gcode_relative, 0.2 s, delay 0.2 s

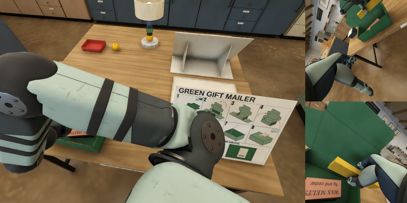R 492 -187 149, 27 -21 -94, 3 -97 23, 19, tips 13 20 104, 18 39 104, 4 64 104, -10 83 103. L 416 183 162, 10 3 -99, -81 59 -7, 81, tips 13 11 103, 18 -89 104, 3 -89 105, -10 -90 102. Base. Head -61 53. Camera 89 -63 665, 29 -53 -80, -88 -48 0

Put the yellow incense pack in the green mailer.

T1 G91 G1 X25.0 Y3.4 Z-24.2 A-3.3 B-1.1 C5.5 S3.8
